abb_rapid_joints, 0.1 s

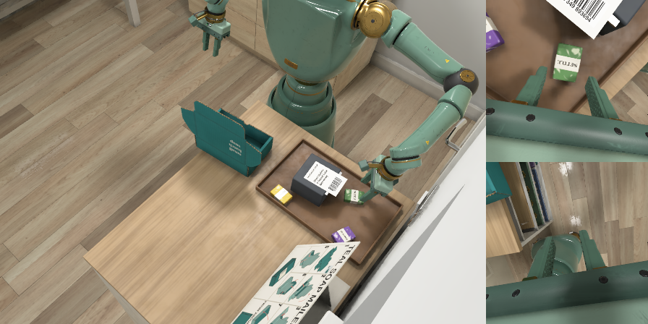R joints 114 56 -102 142 -127 100 55, 369 -204 979, 21 0 -98, 0 -100 0, 36. L joints 35 83 -38 93 122 -82 -36, 436 490 870, 14 -26 -96, -89 -46 -1, 57. Torso joints 288. Base. Camera 1219 616 2061, -43 -34 -84, -64 77 2
T_ROB_R: MoveAbsJ [114.1,56.5,-102.0,142.2,-127.4,99.7,55.1], vmax, fine, tool0;
T_ROB_R: g_MoveTo 35.9;
T_ROB_L: MoveAbsJ [35.3,83.3,-37.5,92.8,121.5,-82.3,-36.1], vmax, fine, tool0;
T_ROB_L: g_MoveTo 56.9;
Set_torso [288.4];
Set_base [0.0,0.0,0.0];

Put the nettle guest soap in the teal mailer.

T_ROB_R: MoveAbsJ [114.1,56.5,-102.0,142.1,-127.4,99.6,55.1], vmax, fine, tool0;
T_ROB_L: MoveAbsJ [35.0,81.8,-37.9,92.4,119.9,-81.6,-35.9], vmax, fine, tool0;
Set_base [0.0,0.2,0.0];
